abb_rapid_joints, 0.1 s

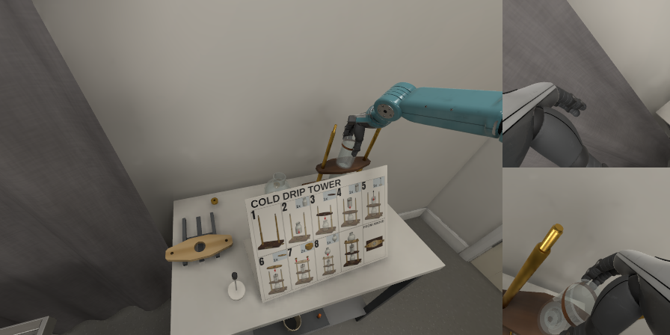R joints 109 59 -119 73 75 -45 45, 611 -489 247, 0 0 -100, 93 -36 0, 71, tips 15 3 125, 24 90 126, 6 89 125. L joints 138 45 -68 78 87 -115 32, 449 310 684, 0 0 -100, -100 0 0, 96, tips 15 12 123, 21 -106 124, 4 -106 125. Torso joints 310. Base. Head -15 42. Camera 149 -22 652, 72 -19 -67, -26 -97 0
T_ROB_R: MoveAbsJ [109.1,59.5,-118.6,73.1,75.1,-45.1,45.5], vmax, fine, tool0;
T_ROB_R: g_MoveTo 71.3;
T_ROB_R: Set_thumb [14.9,3.3,124.6];
T_ROB_R: Set_index [24.0,89.6,125.7];
T_ROB_R: Set_middle [6.4,89.5,125.3];
T_ROB_L: MoveAbsJ [138.1,45.4,-67.9,77.7,87.5,-115.1,32.3], vmax, fine, tool0;
T_ROB_L: g_MoveTo 96.0;
T_ROB_L: Set_thumb [15.2,12.0,123.1];
T_ROB_L: Set_index [21.2,-105.7,124.2];
T_ROB_L: Set_middle [4.1,-106.2,125.3];
Set_torso [309.9];
Set_base [0.0,0.0,0.0];
Set_head [-14.9,41.9];

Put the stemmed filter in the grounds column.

T_ROB_R: MoveAbsJ [113.7,60.5,-116.0,74.1,77.3,-51.3,41.4], vmax, fine, tool0;
T_ROB_R: g_MoveTo 71.7;
T_ROB_R: Set_thumb [15.1,3.1,124.6];
T_ROB_R: Set_index [24.0,89.9,125.7];
T_ROB_R: Set_middle [6.4,89.7,125.3];
Set_base [-0.1,0.0,0.0];
Set_head [-14.7,41.8];
